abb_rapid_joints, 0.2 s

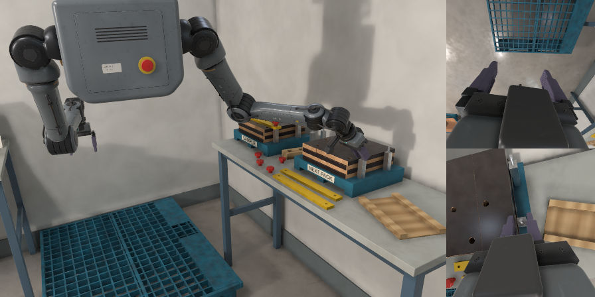R joints 25 26 130 89 4 -70 -65, -87 -809 1002, 10 -63 -77, -99 -16 0, 26. L joints 17 -1 -5 86 3 -102 2, 525 214 977, 0 0 -100, 0 -100 0, 94. Torso joints 613. Base. Camera -1128 45 1501, 90 -27 -34, -30 -95 -5
T_ROB_R: MoveAbsJ [24.7,26.5,130.3,89.3,3.8,-70.3,-65.3], vmax, fine, tool0;
T_ROB_R: g_MoveTo 26.4;
T_ROB_L: MoveAbsJ [16.5,-0.7,-4.7,85.7,3.2,-102.2,1.6], vmax, fine, tool0;
T_ROB_L: g_MoveTo 94.0;
Set_torso [612.7];
Set_base [0.0,0.0,0.0];

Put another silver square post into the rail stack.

T_ROB_R: MoveAbsJ [24.7,26.0,129.2,91.3,4.5,-72.0,-64.7], vmax, fine, tool0;
